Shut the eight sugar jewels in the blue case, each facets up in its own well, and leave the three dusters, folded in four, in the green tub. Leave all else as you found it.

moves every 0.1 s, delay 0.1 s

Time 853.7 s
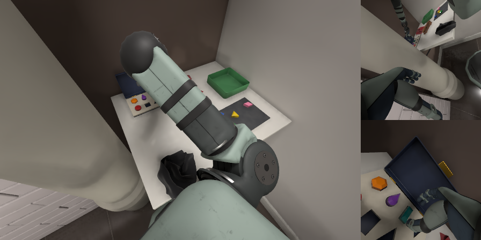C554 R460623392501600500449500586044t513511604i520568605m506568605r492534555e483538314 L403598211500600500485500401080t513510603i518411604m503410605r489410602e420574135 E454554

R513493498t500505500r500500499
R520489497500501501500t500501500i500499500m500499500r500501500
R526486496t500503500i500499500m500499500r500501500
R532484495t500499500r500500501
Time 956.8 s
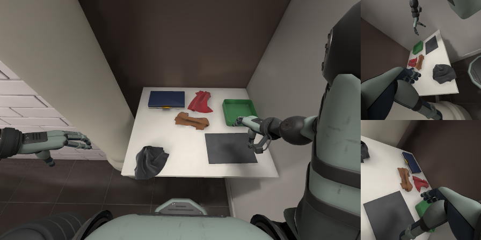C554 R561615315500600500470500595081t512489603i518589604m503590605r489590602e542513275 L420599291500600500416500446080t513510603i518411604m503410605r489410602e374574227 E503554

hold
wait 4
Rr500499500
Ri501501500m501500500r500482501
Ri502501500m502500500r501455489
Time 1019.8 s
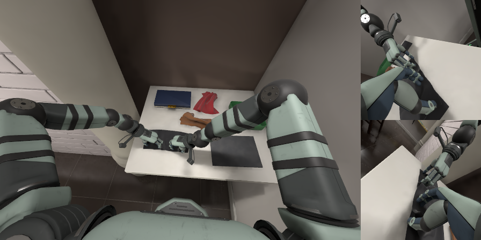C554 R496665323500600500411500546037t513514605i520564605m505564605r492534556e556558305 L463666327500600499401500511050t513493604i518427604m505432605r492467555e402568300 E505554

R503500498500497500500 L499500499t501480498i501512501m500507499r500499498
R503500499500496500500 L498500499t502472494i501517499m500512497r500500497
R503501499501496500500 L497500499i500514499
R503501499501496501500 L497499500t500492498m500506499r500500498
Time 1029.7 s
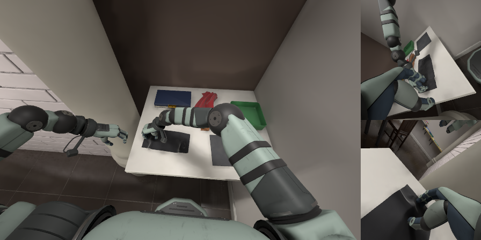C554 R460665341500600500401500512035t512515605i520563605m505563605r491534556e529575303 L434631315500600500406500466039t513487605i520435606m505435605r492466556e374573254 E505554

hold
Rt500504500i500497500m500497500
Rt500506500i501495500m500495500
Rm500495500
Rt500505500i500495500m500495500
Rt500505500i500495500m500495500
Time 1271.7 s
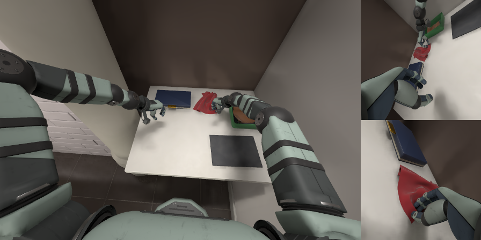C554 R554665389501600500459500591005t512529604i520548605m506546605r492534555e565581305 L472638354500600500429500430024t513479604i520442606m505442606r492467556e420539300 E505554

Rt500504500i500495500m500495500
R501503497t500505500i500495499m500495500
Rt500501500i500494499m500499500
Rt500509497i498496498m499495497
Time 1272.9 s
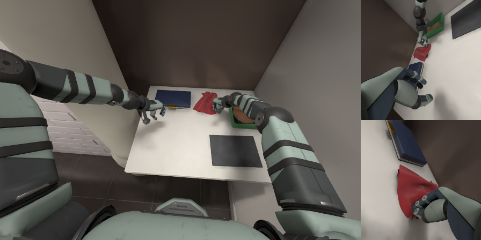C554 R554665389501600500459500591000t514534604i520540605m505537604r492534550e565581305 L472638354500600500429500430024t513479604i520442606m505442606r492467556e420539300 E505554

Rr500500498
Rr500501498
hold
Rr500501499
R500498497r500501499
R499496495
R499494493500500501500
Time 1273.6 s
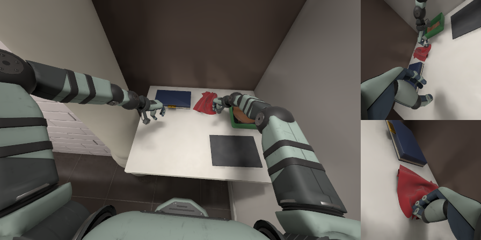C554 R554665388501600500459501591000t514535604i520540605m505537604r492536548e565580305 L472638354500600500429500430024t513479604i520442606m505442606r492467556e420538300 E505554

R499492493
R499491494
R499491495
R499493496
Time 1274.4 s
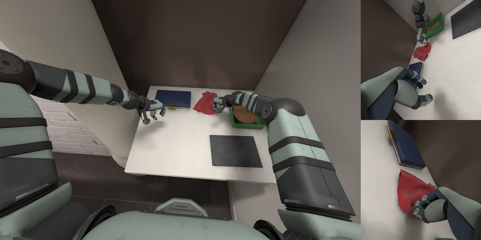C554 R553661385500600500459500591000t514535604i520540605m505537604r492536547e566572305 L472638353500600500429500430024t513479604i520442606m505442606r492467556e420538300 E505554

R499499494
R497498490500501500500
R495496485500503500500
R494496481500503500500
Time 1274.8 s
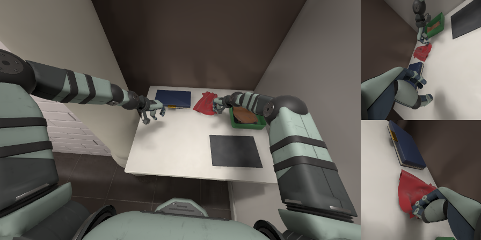C554 R552661383500600499459500591000t514535604i520540605m505537604r492536547e566570305 L472638353500600500429500430024t513479604i520442606m505442606r492467556e420538300 E505554

R494496479500503500500
R494496479500503500500
R494496479500503500500
R494496480499504500500
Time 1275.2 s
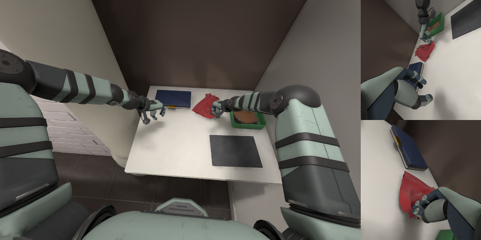C554 R550659375500600500464500593000t514535604i520540605m505537604r492536547e565560304 L472638353500600500429500430024t513479604i520442606m505442606r492467556e420538300 E505554

R492496481499504500500
R490497481500504500500
R489498483500504500500
R488498484500505500500
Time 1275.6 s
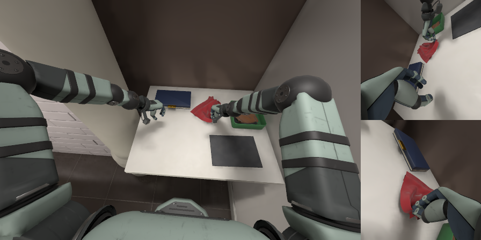C554 R546658367500600499469501595000t514535604i520540605m505537604r492536547e563553303 L472638353500600500429500430024t513479604i520442606m505442606r492467556e420538300 E505554

R488498485500505500500
R488498485500505500500
R488499484500505500500
R488498485500505500500
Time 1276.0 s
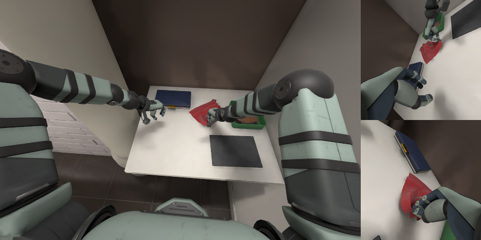C554 R541658361500600499477501597000t514535604i520540605m505537604r492536547e560549302 L472638353500600500429500430024t513479604i520442606m505442606r492467556e420538300 E505554

R490499487500504500500
R493499491500503500500
R497499495
hold
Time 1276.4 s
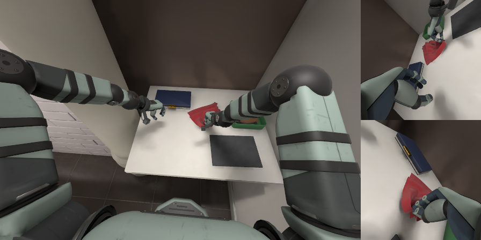C554 R537657356500600499483501599000t514535604i520540605m505537604r492536547e557547301 L472638354500600500429500430024t513479604i520442606m505442606r492467556e420538300 E505554

hold
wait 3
R500500500
hold
hold
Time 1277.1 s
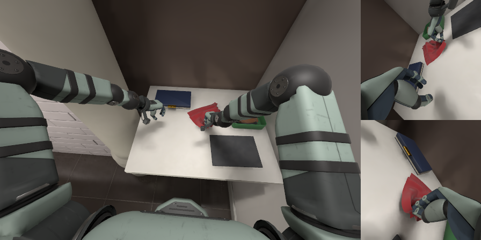C554 R536657356500600499483501599000t514535604i520540605m505537604r492536547e556547301 L472638354500600500429500430024t513479604i520442606m505442606r492467556e420538300 E505554

hold
R499499496 L504501501500502500500t500501500i500499500
R497499493 L508503503500504500500
R494499490 L512506506500506500500
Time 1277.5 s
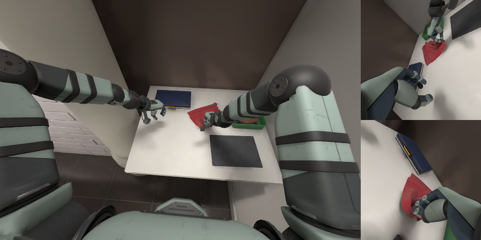C554 R536657355500600499483501599000t514535604i520540605m505537604r492536547e556547301 L473639354500600500428500431025t513479604i520442606m505442606r492467556e420539300 E505554

R492499488 L514507508500508500500
R492499488 L516507509500508500500
R492499487 L516508509501508500500
R492499487 L516508508500509500500
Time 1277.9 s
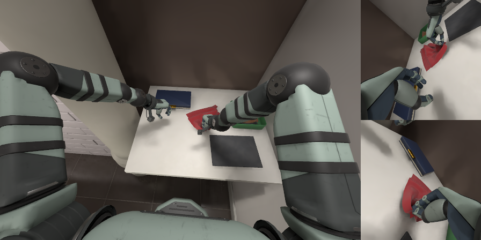C554 R533657351500600499483501599000t514535604i520540605m505537604r492536547e554545301 L479642358500600500420500440026t513480604i520441606m505442606r492467556e425543304 E505554

R492499487 L516507508500509500500
R492499487 L515508509500508500500
R492499488 L516508509500508500500
R493500490 L516508508501508500500
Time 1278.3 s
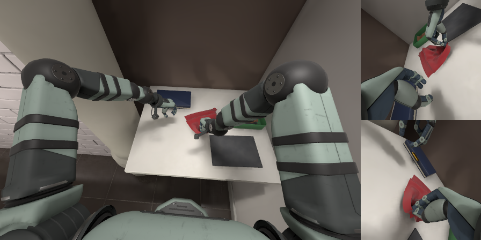C554 R529657345500600499483501599000t514535604i520540605m505537604r492536547e551544300 L486646362500600499413500451026t513480604i520441606m505442606r492467556e432549309 E505554

R495500492 L515507508501508500500
R498499495 L512505506500507500500
L508504504500505500500
L505502502
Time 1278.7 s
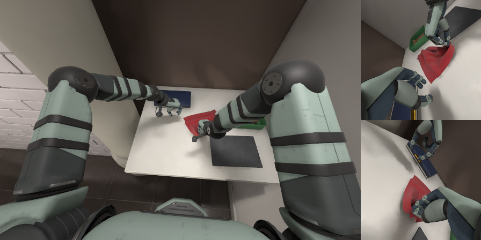C554 R527657343500600499483501599000t514535604i520540605m505537604r492536547e550544300 L492649366500600500408500461026t513480604i520441606m505442606r492467556e438555311 E505554

hold
hold
hold
L506502500t500502500i500498500m500497500
L513505503
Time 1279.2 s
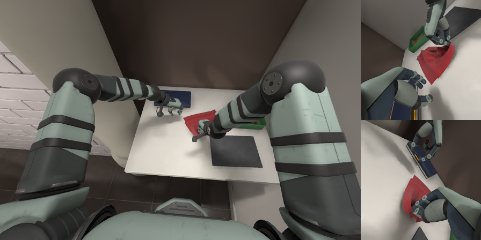C554 R527657343500600499483501599000t514535604i520540605m505537604r492536547e550543300 L493650367500600500408500462026t513480604i520441606m505442606r492467556e439556312 E505554

L520509505500500501500
L525511506
L528513506500500501500
L527512506
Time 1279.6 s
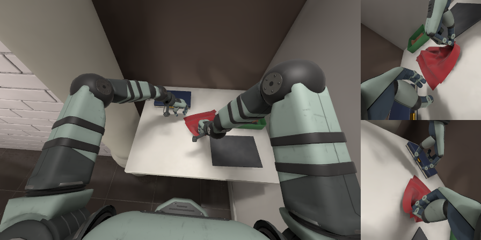C554 R527657343500600499483501599000t514535604i520540605m505537604r492536547e550543300 L501654369500600500408499462030t513482604i520439606m505439606r492467556e446562314 E505554

L522512505500500501500
L515511503
L508510501
L502509500
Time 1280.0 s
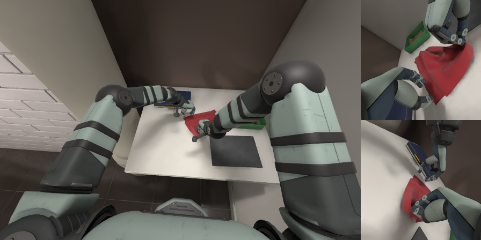C554 R527657343500600499483501599000t514535604i520540605m505537604r492536547e549543300 L510659372498600499408498462030t513482604i520439606m505439606r492467556e455571314 E505554

L499507499
L499505498
hold
hold
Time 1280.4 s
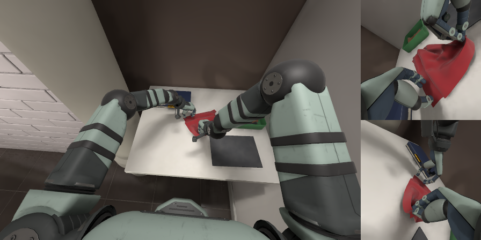C554 R527657343500600499483501599000t514535604i520540605m505537604r492536547e549543300 L511663372498600499408498462030t513482604i520439606m505439606r492467556e456574314 E505554

hold
L499502499
L499504499
L500505498
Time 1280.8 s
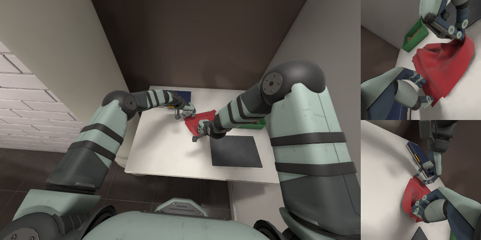C554 R527657343500600499483501599000t514535604i520540605m505537604r492536547e549543300 L511664372498600499408498462030t513482604i520439606m505439606r492467556e456575314 E505554

L500504498
L500502499
hold
hold
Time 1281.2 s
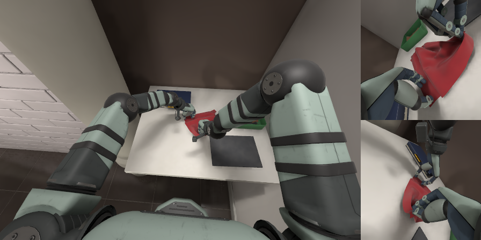C554 R527657343500600499483501599000t514535604i520540605m505537604r492536547e549543300 L511666372498600499408498462030t513482604i520439606m505439606r492467556e457577314 E505554

hold
L499500498
L499501498
L500502498
L500502499
L500502498
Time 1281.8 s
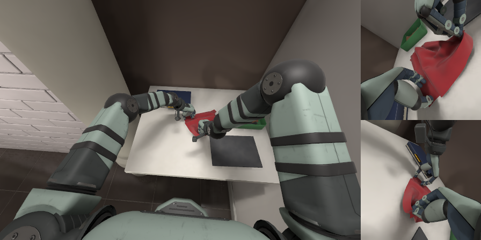C554 R527657343500600499483501599000t514535604i520540605m505537604r492536547e549543300 L511666372498600499408498462030t513482604i520439606m505439606r492467556e457577314 E505554

L499502498
L499503498
hold
hold
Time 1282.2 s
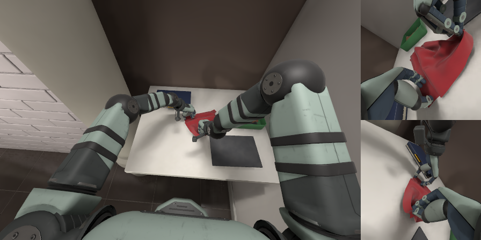C554 R527657343500600499483501599000t514535604i520540605m505537604r492536547e549543300 L511667372499600500408499462029t513482604i520440606m505439605r492467556e457578314 E505554

hold
L499502498500500499500i499500500
hold
hold
L499503498
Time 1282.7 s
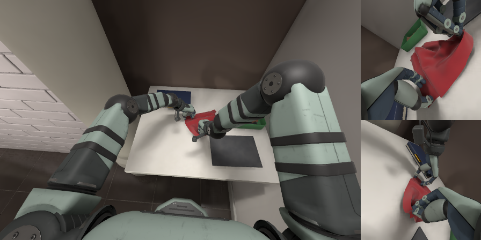C554 R527657343500600499483501599000t514535604i520540605m505537604r492536547e550544300 L511667372500600500408500462029t513482604i519440605m505440605r492467556e456578314 E505554

hold
L499502498i501499499
hold
Li501499500
Li500500501
hold
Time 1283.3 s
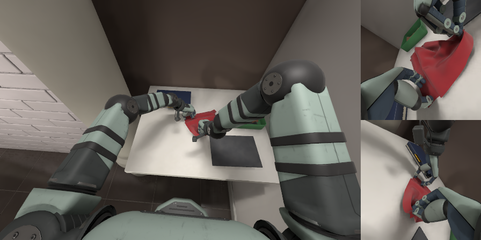C554 R527657343500600499483501599000t514535604i520540605m505537604r492536547e549544300 L511667372500600500408500462030t513482604i520439605m505440605r492467556e456578314 E505554

Lt500497500i500502500m500503500
Lt500495500i500505500m500505500
Li500505500m500505500
Lt500496500i500505500m500505500
Lt500496500i500506500m500505500
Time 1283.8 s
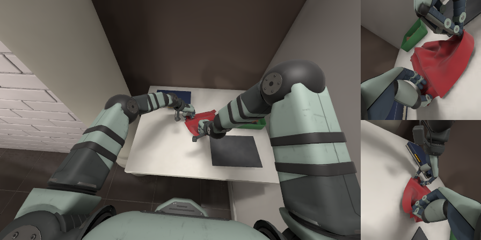C554 R527657343500600499483501599000t514535604i520540605m505537604r492536547e550544300 L511667372500600500408500462021t513478604i520443605m505444605r492467556e457578314 E505554

Lt500496500i500506500m500505500
Lt500496500i500506500m500505500
Lt500496500i500506500m500505500
Lt500496500i500506500m500505500
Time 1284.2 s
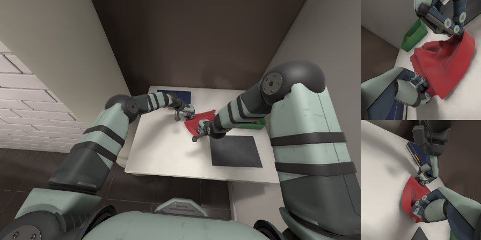C554 R527657343500600499483501599000t514535604i520540605m505537604r492536547e549544300 L511667372500600500408500462011t513474604i520450606m505451605r492467556e456578314 E505554

Lt500495500i500506500m500505500
Lt500495500i500506500m500505500
Lt500495500i500506499m500505500
Lt500494500i499506498m500506500
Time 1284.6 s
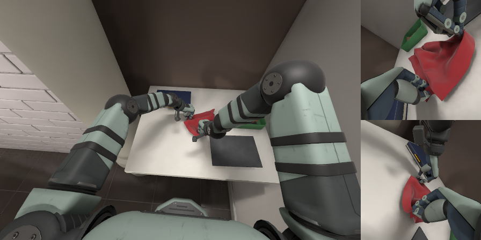C554 R527657343500600499483501599000t514535604i520540605m505537604r492536547e549544300 L511667372500600500408500462001t513470605i521457606m505456606r492467556e456578314 E505554

Lt500497499i499503499m500502499
Lt501484495i496509497m499507496r500499499
Lt503472487i494514493m498513492r500500497
Lt505465482i493518491m498516490
Lr500500498
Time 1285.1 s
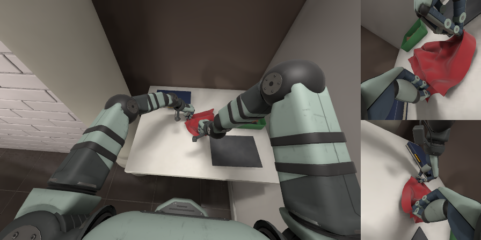C554 R527657343500600499483501599000t514535604i520540605m505537604r492536547e550544300 L511667372500600500408500462000t512469605i520459605m505458606r492466554e457578314 E505554

Lr500500498
Lr500500498
Lt504465481m498516490r500500498
Lr500500498
Lr500500498
Lr500499498
Lr500499498
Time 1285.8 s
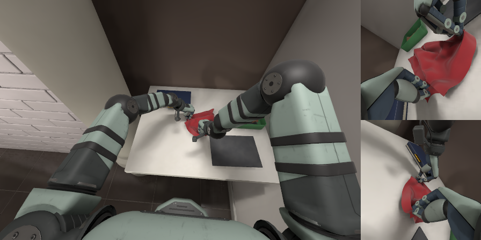C554 R527657343500600499483501599000t514535604i520540605m505537604r492536547e549544300 L511667372500600500408500462000t513469605i521459605m505458606r492466549e457578314 E505554

L498501498
R500498499500501500500 L498499498r500499499
R500496499 L497496498500499500500r500499499
R499495498501501500500 L497493497r500499499
R499494497501502500500 L497489497500499500500
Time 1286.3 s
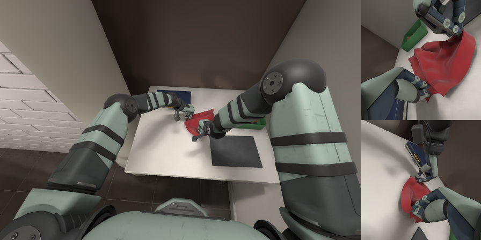C554 R527656343500600499484501599000t514535604i520540605m505537604r492536547e549543299 L510666372500600500408500461000t513469605i521459605m505458606r492465547e456577314 E505554

R500492497500502500500 L496486497500498500500
R500491497500502500500 L495485497500497500500
R499490497 L494484496500497500500
R499489496500501500500 L492483494500497500500
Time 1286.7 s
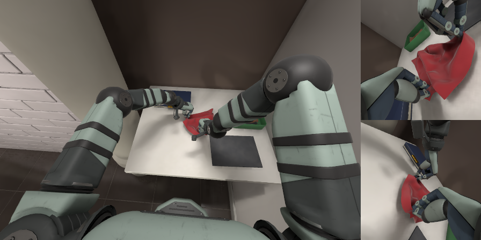C554 R527653342500600500487500599000t514535604i520540605m505537604r492536547e549540298 L509661371500600500409500459000t513469605i521459605m505458606r492464547e453571314 E505554

R499487495 L490482493500496500500
R499486495 L488481492500494500500
R500484495501499500500 L487480490500493500500
R500483494 L486479490500492500500
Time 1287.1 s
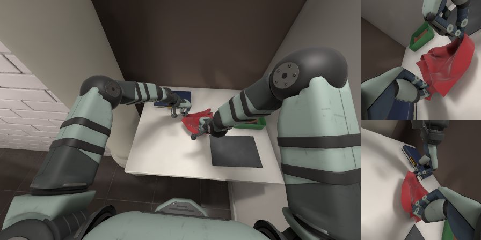C554 R526648341500600500488500599000t514535604i520540605m505537604r492536547e549535295 L505653369500600500412500453000t513469605i521459605m505458606r492464547e449561313 E505554

R499483495500499500500 L485480489500492500500
R499484495500498500500 L485480489500493500500
R499484496500498500500 L486480489500493500500
R499484496 L486480489499492500500
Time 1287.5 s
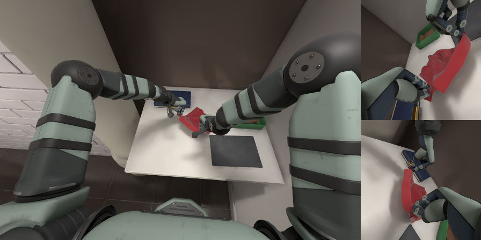C554 R526641339500600500485499599000t514535604i520540605m505537604r492536547e550529291 L498645365500600500418500443000t512469605i521459605m505458606r492464547e442549310 E505554

R499484496500498500500 L487480488499492500500
R499483496 L486480487500493500500
R498483496500498500500 L486480486500493500500
R497484496 L487481486500493500500e486485489
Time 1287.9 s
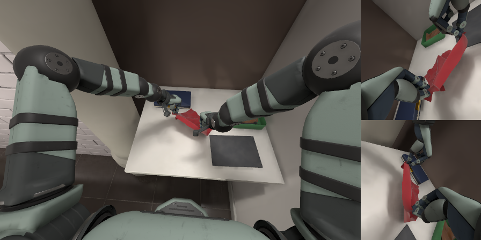C554 R526634338500600500483500599000t514535604i520540605m505537604r492536547e551524287 L492636360500600500425500434000t512469605i521459605m505458606r492464547e436540306 E505554

R497485496500499500500 L487483486500493501500
R496485495500498500500 L487484486500493501500
R495485495 L487485485500493500500
R495486495500499500500 L487485484500493500500
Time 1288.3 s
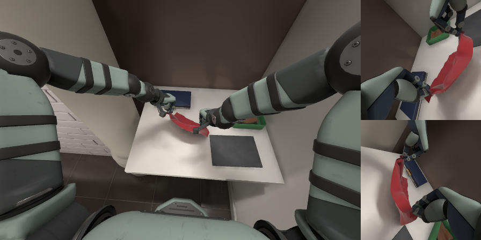C554 R524627336500600500480500598000t514535604i520540605m505537604r492536547e552519282 L486629354500600500433500426000t513467605i521460605m505462604r492464547e430532300 E505554

R495486494500498500500 L488486484500493500500
R494485494 L488486484500493500500
R494485495500499500500 L488485484500494500500
R494486495500498500500 L488485484499494500500
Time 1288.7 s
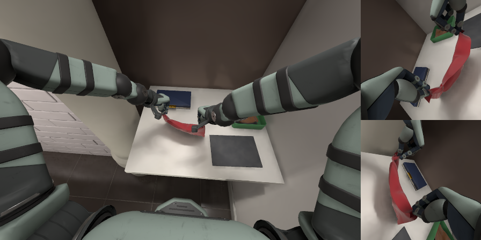C554 R522621334500600500478500598000t514535604i520540605m505537604r492536547e551515277 L480622348500600500442500419000t513467605i521460605m505462604r492464547e425526293 E505554

R494486495 L488486484499493501500
R494486496500499500500 L489486484500493501500
R495486496500499500500 L490486484500494500500
R495486496500499500500 L491487485500495500500
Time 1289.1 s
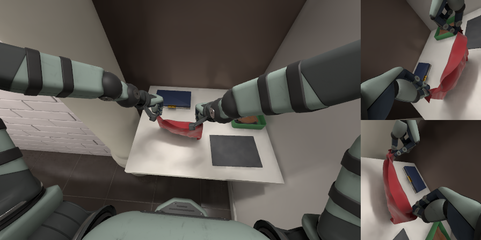C554 R519615333500600500476500597000t514535604i520540605m505537604r492536547e551512273 L475616341500600500450500413000t512467605i521460605m505462604r492464547e422520285 E505554

R494487495500499500500 L491487486500495500500
R495487495 L492487487500496500500
R496488495 L492488488500497500500
R496489496 L493489489500497500500
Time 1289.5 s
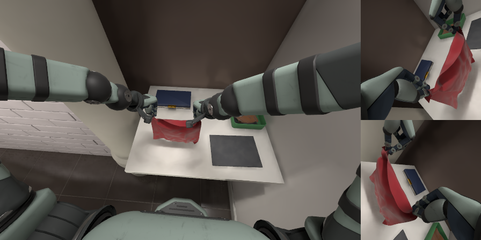C554 R516609331500600500475500597000t514535604i520540605m505537604r492536547e551509268 L471610336500600500456500410000t512467605i521460605m505462604r492464547e419516278 E505554

R496491497 L495491491
R497492497 L497493493499498501500
R498495497 L498494495
R500497498 L499496496500499500500
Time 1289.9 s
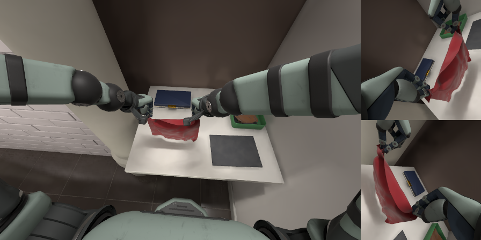C554 R514605330500600500475500597000t514535604i520540605m505537604r492536547e550507265 L468607332500600499460500408000t512467605i521460605m505462604r492464547e417514273 E505554

hold
hold
R500499499 L501499499
hold
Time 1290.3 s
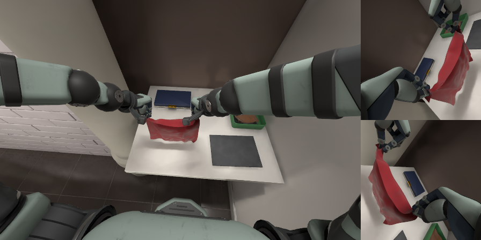C554 R514605330500600500475500597000t514535604i520540605m505537604r492536547e550507264 L468606331500600499461499408000t512467605i521460605m505462604r492464547e416514271 E505554

hold
hold
L502499499
hold
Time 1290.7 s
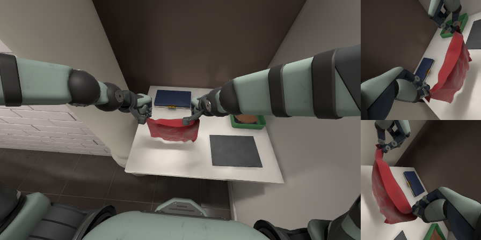C554 R514605330500600500475500597000t514535604i520540605m505537604r492536547e550507264 L468606331500600499461499408000t512467605i521460605m505462604r492464547e416513271 E505554

hold
hold
hold
hold
